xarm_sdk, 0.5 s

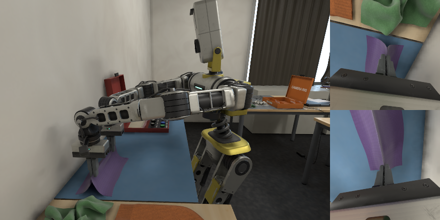R 540 26 67, 0 1 -100, 95 -30 0, 2. L 601 195 68, 0 0 -100, 95 -31 0, 2. Base. Camera 503 804 466, -25 -93 -28, -96 26 0
right.set_servo_cartesian([540.0, 26.1, 67.3, 179.9, -0.3, 72.4])
right.set_gripper_position(14)
left.set_servo_cartesian([600.6, 195.2, 68.1, 179.8, -0.3, 72.0])
left.set_gripper_position(14)
base.move(0.0, 0.0, 0.0)

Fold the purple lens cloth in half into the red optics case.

right.set_servo_cartesian([535.7, 24.9, 112.1, 180.0, -0.2, 72.4])
right.set_gripper_position(0)
left.set_servo_cartesian([595.8, 195.1, 112.9, 179.9, -0.3, 72.0])
left.set_gripper_position(0)
